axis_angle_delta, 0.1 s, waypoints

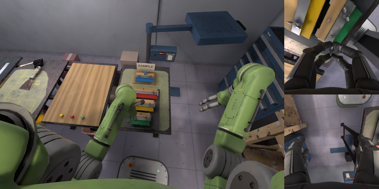R 434 -311 204, 0 0 -100, 0 100 0, 126, tips 18 -74 147, 18 74 147, -18 74 147, -18 -74 147. L 368 128 74, 0 0 -100, -83 -55 0, 0, tips 18 10 146, 18 -6 146, -18 -8 146, -18 4 146. Base. Camera 100 11 782, 52 9 -85, 17 -99 0

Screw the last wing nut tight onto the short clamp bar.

right position: 0.0 0.1 0.0; rotation: -0.18 -0.98 -0.04 0.1
left position: 0.0 0.0 0.0; rotation: 0.03 -0.35 -0.94 0.5; thumb: 0.0 -0.5 -0.2; index: 0.2 0.6 -0.2; middle: 0.0 0.7 -0.3; ring: 0.0 -0.7 -0.3
base: 0.0 0.0 0.0
